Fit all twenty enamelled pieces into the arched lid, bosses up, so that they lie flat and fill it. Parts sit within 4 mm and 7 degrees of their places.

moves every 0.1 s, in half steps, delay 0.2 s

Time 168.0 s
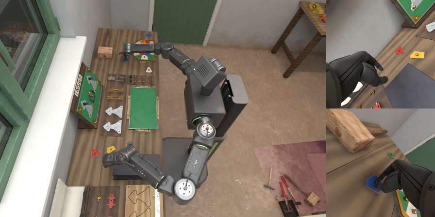C554 R454806593500600500477500597001t513528605i513547606m505538554r492535548l482534544e533746556 L460777359500600500599500487010t513476605i513444605m505464562r492466556l482467550e546730315

R502500499t500507498i501491497
Rt500502499i500497499
R502500499t500499500i500501500
Rt500499500i500502500
Rt501499500i500502500
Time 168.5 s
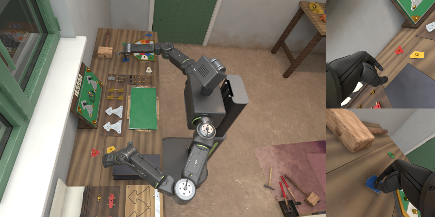C554 R454807593500600500477500597003t513527605i513548606m505538554r492535548l482534544e533746556 L460777359500600500599500487010t513476605i513444605m505464562r492466556l482467550e546730315

R502494499t501498500i500502500
R502480499t500495500i499506500m500500501r500500501l500500501
R502462499i499507499m500499504r500498502l500499503
R502446499t499498500i499505499m500500504r500498503
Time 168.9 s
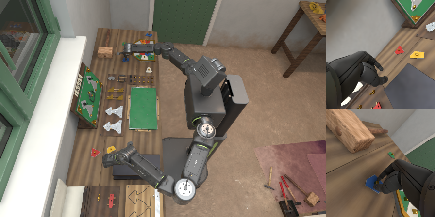C554 R454806593500600500477500597008t513524605i513552606m506538555r492535549l482534545e533746556 L460777359500600500599500487010t513476605i513444605m505464562r492466556l482467550e546730315

R503440498m500499505r500499505l500500503
R504452500m500500504l500500502
Rm500499503
R502492499t500501500m500500502r500500502l500500501
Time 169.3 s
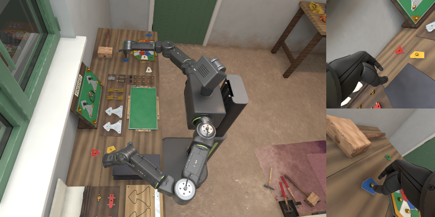C554 R454798593500600500477500597011t512523605i512556605m506537560r492533553l482534548e535743557 L460777359500600500599500487010t513476605i513444605m505464562r492466556l482467550e546730315

R502502499i500499500m500500502
R502508499r500500501l501499502
R502508499
hold
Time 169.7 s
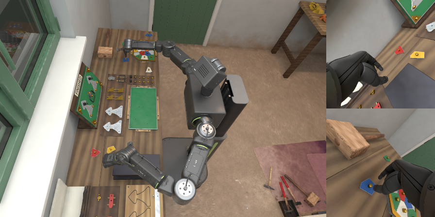C554 R454798593500600500477500597010t512523605i512555605m506536562r492533555l482533549e535743557 L460777359500600500599500487010t513476605i513444605m505464562r492466556l482467550e546730315

hold
hold
hold
R503494501
R505490504500498500500
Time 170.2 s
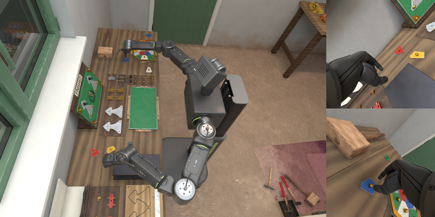C554 R454799593500600500477500597009t513524605i512555605m506537562r492533555l482532550e534743557 L460777359500600500599500487010t513476605i513444605m505464562r492466556l482467550e546730315

R515486521500486500500
R530484545500470500500
R554488582500448500500
R572492611498428501500
